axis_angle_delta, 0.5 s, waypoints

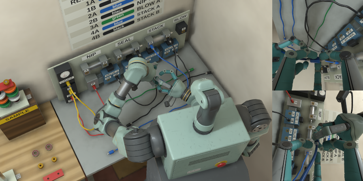R 475 9 246, 76 65 10, 16 -33 93, 29, tips 0 -23 132, 20 11 133, -20 11 133. L 498 30 235, 32 -38 -87, 44 87 -22, 12, tips 0 13 130, 12 -2 130, -14 -8 133. Base. Camera -439 353 1761, 49 -13 -86, -26 -96 -1

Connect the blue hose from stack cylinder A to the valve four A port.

right position: 1.0 0.9 0.1; rotation: -0.60 0.80 0.05 0.2; gripper: 3.0; index: 0.0 0.0 0.0; middle: 0.0 0.0 0.0
left position: 0.0 0.0 0.0; gripper: 0.0; thumb: 0.0 -0.6 -0.3; index: -1.1 0.1 -0.7; middle: 1.4 0.8 -0.9
